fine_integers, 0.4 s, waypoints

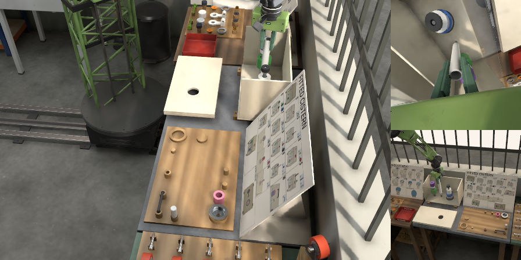R 846 201 987, 0 0 -100, -84 -53 0, 21. Base. Camera 1702 -682 1819, -58 39 -71, 58 82 -2
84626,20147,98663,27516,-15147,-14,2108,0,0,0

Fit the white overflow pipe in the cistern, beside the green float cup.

84532,20102,97216,27443,-15284,28,1124,-26,-10,-3
